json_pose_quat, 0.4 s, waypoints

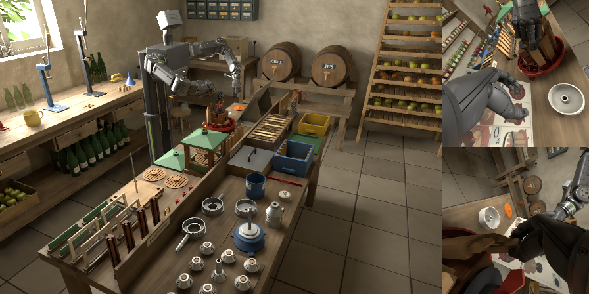R 396 92 163, 44 18 -88, -21 97 10, 10, tips 7 26 104, 20 48 105, 5 50 105, -9 36 47, -18 35 42. L 431 244 179, 0 0 -100, -48 88 0, 47, tips 12 -9 105, 20 -68 105, 5 -69 106, -8 -34 56, -18 -33 50. Base. Camera 1334 -1715 907, -41 78 -47, 89 46 -2
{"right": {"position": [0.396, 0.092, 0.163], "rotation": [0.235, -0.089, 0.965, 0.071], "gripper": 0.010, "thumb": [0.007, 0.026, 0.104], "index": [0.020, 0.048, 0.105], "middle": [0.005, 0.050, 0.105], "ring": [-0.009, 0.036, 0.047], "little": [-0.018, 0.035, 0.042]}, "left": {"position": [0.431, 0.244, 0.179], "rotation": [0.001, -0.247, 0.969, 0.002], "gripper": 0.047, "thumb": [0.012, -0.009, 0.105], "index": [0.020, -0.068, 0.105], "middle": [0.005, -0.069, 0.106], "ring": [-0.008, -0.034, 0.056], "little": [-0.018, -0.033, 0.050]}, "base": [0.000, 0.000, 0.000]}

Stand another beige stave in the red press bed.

{"right": {"position": [0.396, 0.092, 0.157], "gripper": 0.000, "thumb": [0.011, 0.046, 0.097], "index": [0.018, 0.041, 0.102], "middle": [0.005, 0.040, 0.101], "little": [-0.018, 0.035, 0.043]}, "left": {"thumb": [0.012, -0.010, 0.105], "index": [0.020, -0.069, 0.105]}}
